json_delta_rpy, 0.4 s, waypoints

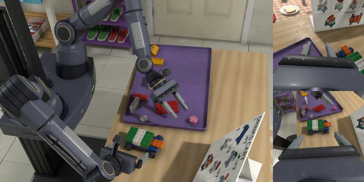R 449 -308 120, 15 81 -57, 98 -19 0, 110. L 588 -78 94, 68 -49 -54, -59 -81 0, 50. Base. Camera 691 -958 1093, -21 68 -71, 97 22 -7

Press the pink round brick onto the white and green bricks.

{"right": {"position": {"x": 0.0, "y": 0.3, "z": 0.0}}, "left": {"position": {"x": 49.9, "y": 32.7, "z": -27.3}, "rotation": {"roll": -0.7, "pitch": -0.3, "yaw": -7.2}}, "base": {"forward": 0.8, "left": -0.3, "turn_left": 0.0}}
